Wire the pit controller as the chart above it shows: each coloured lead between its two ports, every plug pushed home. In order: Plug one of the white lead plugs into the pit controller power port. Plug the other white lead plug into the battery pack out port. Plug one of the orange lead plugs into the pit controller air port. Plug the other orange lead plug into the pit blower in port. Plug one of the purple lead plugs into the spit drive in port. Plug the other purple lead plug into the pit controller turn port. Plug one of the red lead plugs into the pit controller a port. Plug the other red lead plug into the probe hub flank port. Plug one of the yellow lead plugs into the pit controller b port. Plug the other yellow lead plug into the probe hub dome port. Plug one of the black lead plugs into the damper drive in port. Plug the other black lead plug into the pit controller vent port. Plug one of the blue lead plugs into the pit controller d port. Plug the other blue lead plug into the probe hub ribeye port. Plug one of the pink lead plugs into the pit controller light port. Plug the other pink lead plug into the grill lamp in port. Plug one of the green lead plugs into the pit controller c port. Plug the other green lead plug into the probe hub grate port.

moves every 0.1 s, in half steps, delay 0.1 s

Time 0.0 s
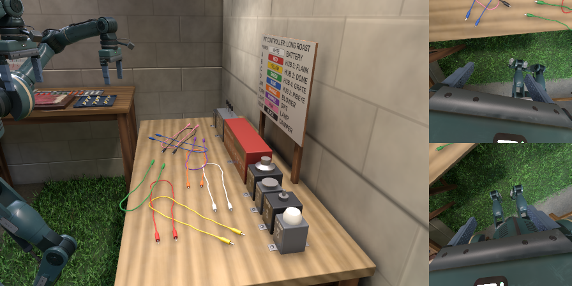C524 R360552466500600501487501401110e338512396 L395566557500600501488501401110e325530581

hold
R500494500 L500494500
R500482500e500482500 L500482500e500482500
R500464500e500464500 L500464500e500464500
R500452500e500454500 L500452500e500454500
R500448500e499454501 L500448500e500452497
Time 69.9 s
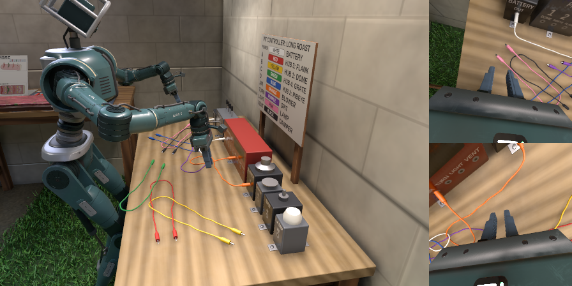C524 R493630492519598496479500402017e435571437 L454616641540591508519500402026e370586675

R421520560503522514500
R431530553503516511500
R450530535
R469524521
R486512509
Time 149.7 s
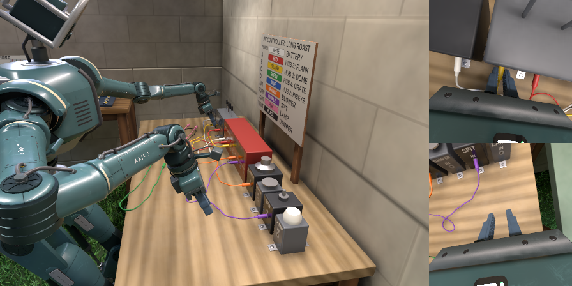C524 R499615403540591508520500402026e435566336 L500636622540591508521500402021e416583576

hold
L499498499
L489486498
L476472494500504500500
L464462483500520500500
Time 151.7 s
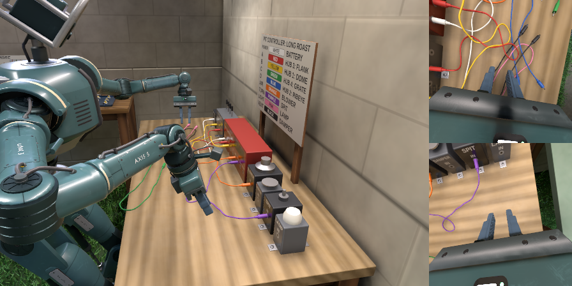C524 R499615403540591508519500402026e435566336 L464624589503592460400500494026e392582587

L450492442499552501500
L450492442499540501500e469486509
L459494453500524500500
L469496468
L485498483
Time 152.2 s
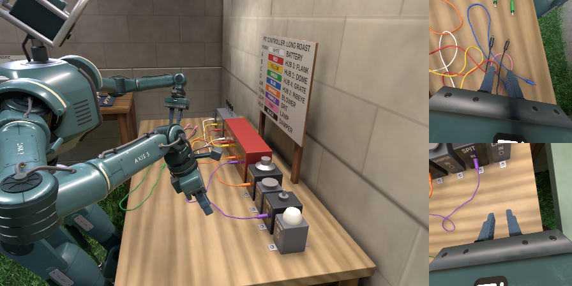C524 R499615403540591508520500402026e435566336 L452622575488592462405500531026e385580589

hold
hold
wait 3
L501500501
L503502503
hold
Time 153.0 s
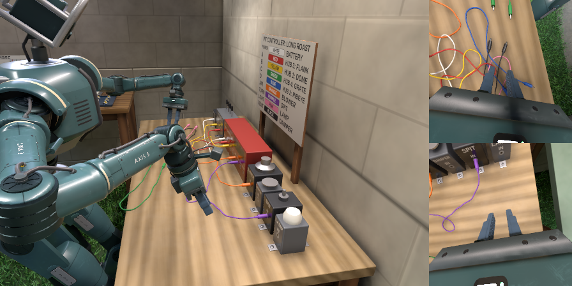C524 R499615403540591508520500402026e435566336 L451622574488591462405500530026e384579589

hold
hold
B500498500
B500492500
B500483500
L500498497 B500476500
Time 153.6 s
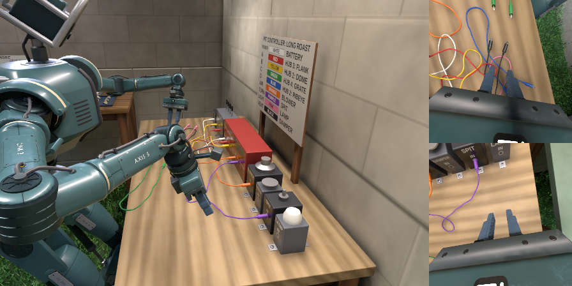C524 R499615402540591507519499402026e436566335 L451622573488591461405500530026e384579588

B500471500
B500469500
B500471501
B500476501
B500482500
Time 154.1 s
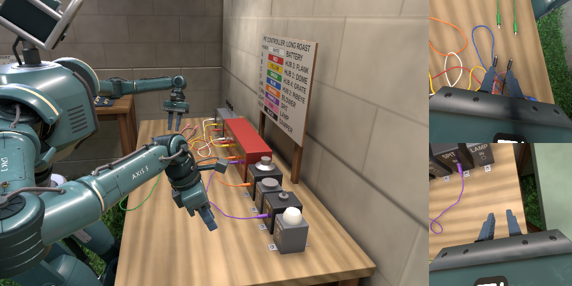C524 R502616387540591508520500402026e438566320 L454622558488592462405500530026e387579573

B500491500
hold
hold
hold
hold
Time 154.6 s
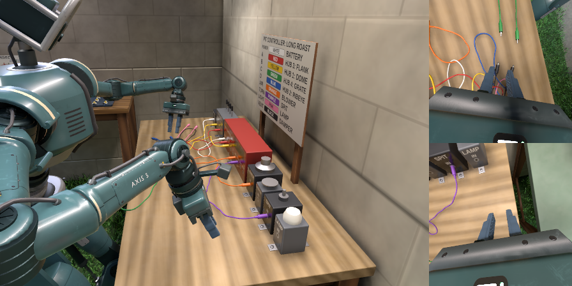C524 R503615383540591508520500402026e439566316 L454622554488591462405500530026e387579569

hold
hold
L500502500
L500512500
L501528499
L503548497
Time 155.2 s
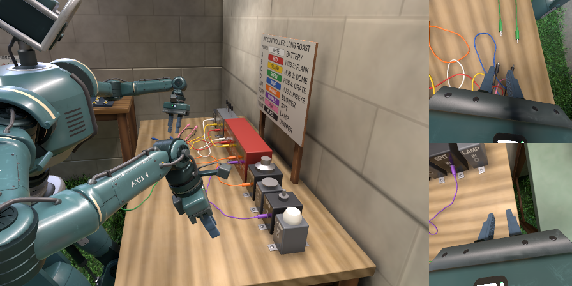C524 R503615383540591508520500402026e439566316 L454623553488591462405500530026e387580569

L503560497
L500552497
L499536499
L500518500
hold
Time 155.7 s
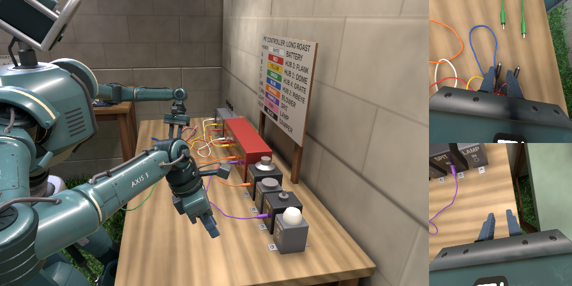C524 R503615383540591508520500402026e439566316 L455636553488591461405500530026e387584567

hold
hold
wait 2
L491498480504498498491
L482498461507498498500
L477498451508498497500
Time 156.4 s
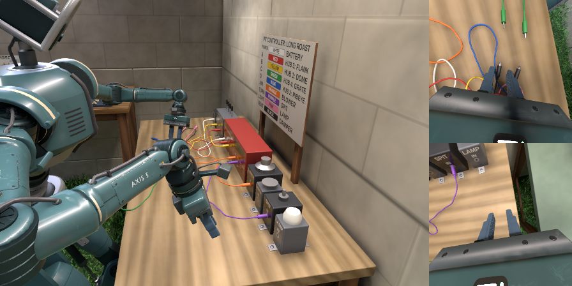C524 R503615383540591508520500402026e439566316 L454636552488592463404500530024e386583568

L479500455508498497500
L486508474
L495518490501498499500
L500526497
L500530500
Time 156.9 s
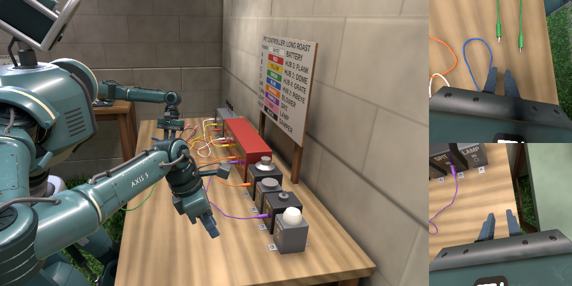C524 R503615383540591508520500402026e439566316 L450638543491594468404500528017e381581569

L500532500
L500530500
L500520500
L501512501
L504506498
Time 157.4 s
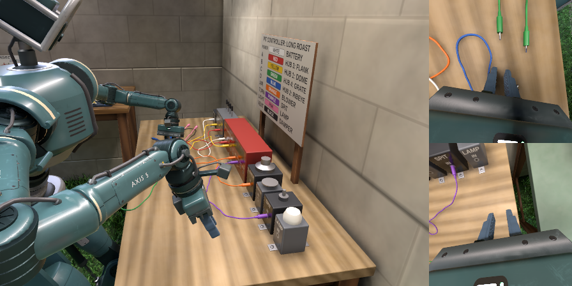C524 R503615383540591508520500402026e439566316 L450645543491594468404500528017e381584568

L508502497
L508500497
L507500498
L504500498
L503500500
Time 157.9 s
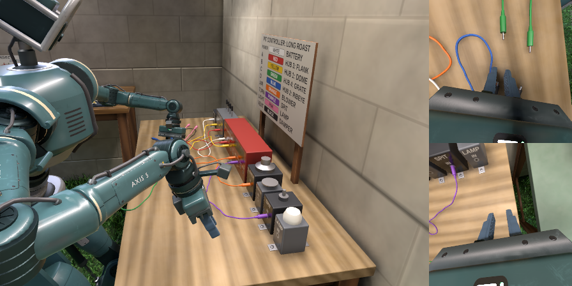C524 R503615383540591508520500402026e439566316 L452646542491594468404500528017e383585567

L505498510
L506498520
L506498525
L508500527
L508500527
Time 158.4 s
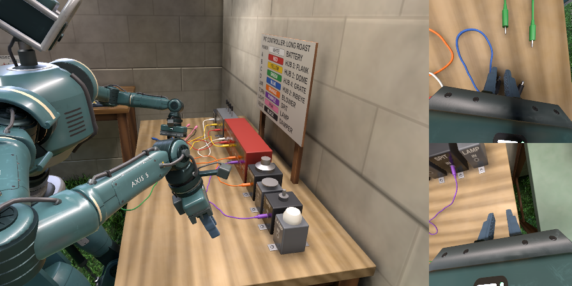C524 R503615383540591508520500402026e439566316 L453645546491594468404500528017e384586567

L506498525
L506498525
L508498524
L505500515
hold
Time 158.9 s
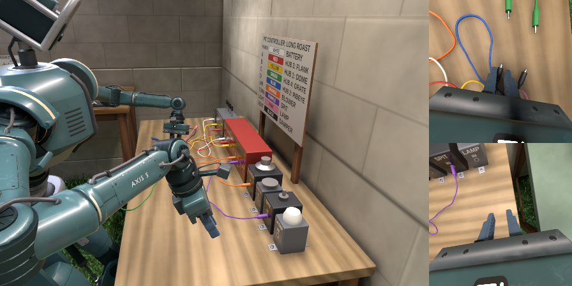C524 R503615383540591508520500402026e439566316 L455645553491594468404501528017e386586567

hold
L500500500500500500483
hold
hold
hold
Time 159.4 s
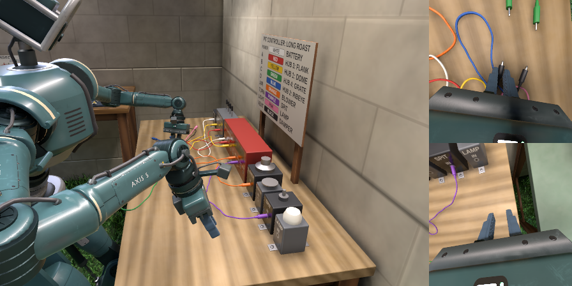C524 R503615383540591508520500402026e439566316 L455645553491594468404501528012e386586567

hold
hold
L500484500
L501462499
L507434493500490500500
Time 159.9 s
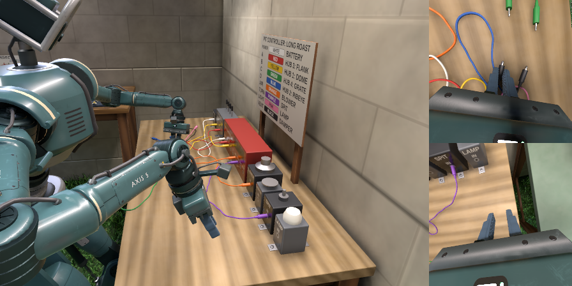C524 R503615383540591508520500402026e439566316 L455644553491594468404501528011e386586567

L514420480499478501500
L528442450499466501500
L547474424499460501500
L555494409497458500500
L557496408497456500500
